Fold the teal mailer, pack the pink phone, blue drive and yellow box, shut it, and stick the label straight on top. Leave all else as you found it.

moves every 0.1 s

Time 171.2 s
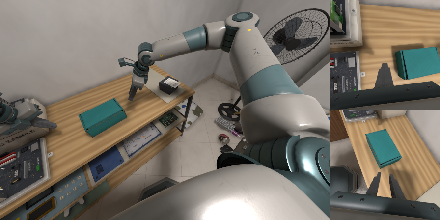C551 R451611366453588501491494599031e566533363 L361621322498594533574479564000e337559218 E476550

R528495515488516511500e548516494
R528495515488516511500
R528496515488516512500
R528496515489516512500
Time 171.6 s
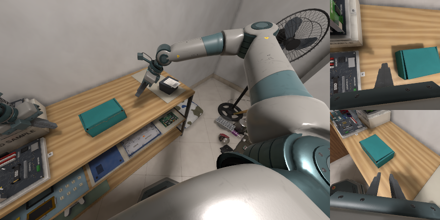C551 R461610371441580499511509599031e584539360 L361621322498594533574479564000e337559218 E476550

R528496515489516512500
R528496515488516511500
R528496514488516511500
R527497515488516511500
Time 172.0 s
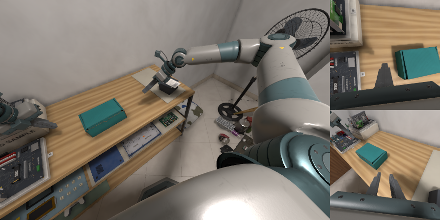C551 R471609377430571501528527592031e600546355 L361621322498594533574479564000e337559218 E476550

R528498515489516512500
R528499515489516512500
R528499515489517512500e529513481
R527500515488516511500e527510482
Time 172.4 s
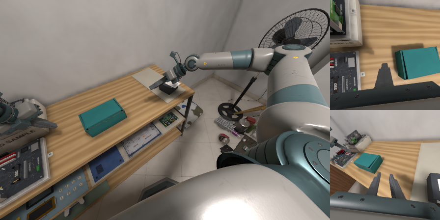C551 R481608383421560507541544580031e612551347 L361621322498594533574479564000e337559218 E476550

R527501515488516511500
R527501515489516511500
R528501515489517512500
R528501514489516512500
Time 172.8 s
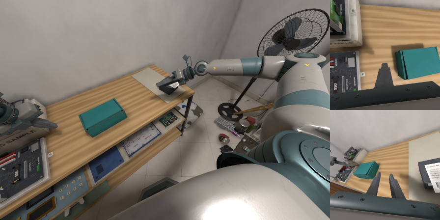C551 R491609389415550516548562562031e622555340 L361622322498594533574479564000e337560218 E476550

R528501515489516512500
R527501515489516511500
R527502515488516511500
R527501515488516511500
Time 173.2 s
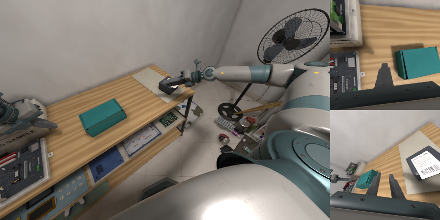C551 R501610395413541527549577542031e629559333 L361622322498594533574479564000e336560218 E476550

R528502515488517511500
R527501515489517512500
R527501514489516512500
R527501514489516511500
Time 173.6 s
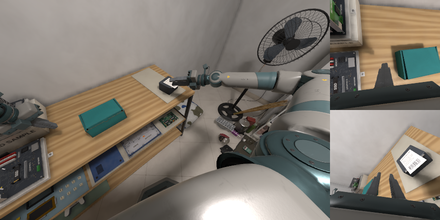C551 R511611401414533539543588519031e635563327 L361622322498594533574479564000e336560218 E476550

R527501515489516511500
R527501515489517511500
R527503515489517511500
R526504515489516512500
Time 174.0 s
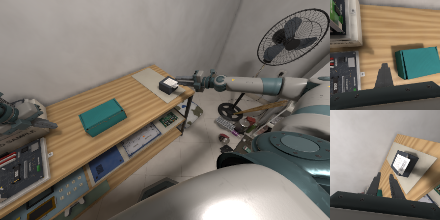C551 R520612407420528552532595498031e639566321 L361622322498594533574479564000e336560218 E476550

R525509515489515511500
R520518513492511508500
R514525510
R509530508499502502500
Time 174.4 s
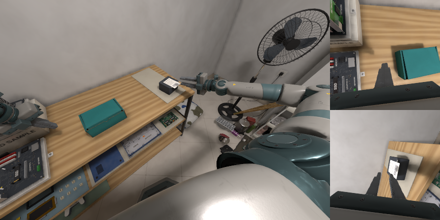C551 R528618412425526560521596484031e640573318 L361622322498594533574479564000e336560219 E476550

R506534507
R503537505500501500500
R501531502
R500518500
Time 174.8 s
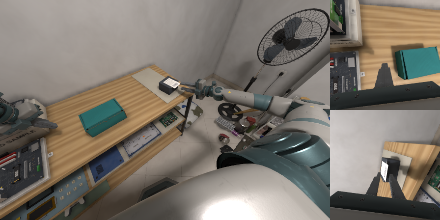C551 R529630414425526561520597483031e637588315 L361622322498594533574479564000e336560218 E476550

hold
hold
hold
hold
hold
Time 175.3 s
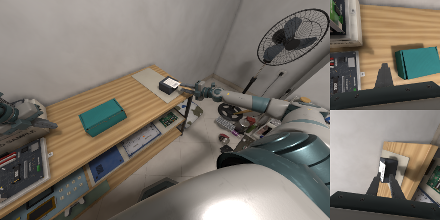C551 R529632414425526561520597484031e636590314 L361622322498594533574479564000e336560218 E476550

R499498499
hold
R499499499
hold
R500499499
